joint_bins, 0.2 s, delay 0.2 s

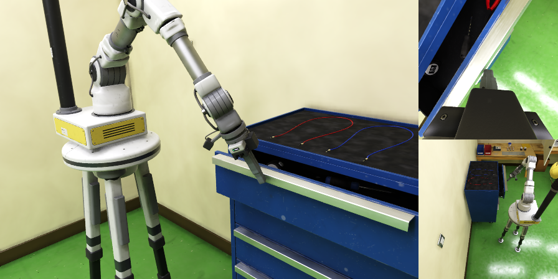R joints 97 50 12 97 37 23 -60, 133 -571 921, 39 -24 -89, -84 -48 -24, 0. Torso joints 375. Camera -582 -1161 1334, 64 71 -31, 73 -68 -5

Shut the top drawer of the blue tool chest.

118 129 126 125 128 126 136 0 128
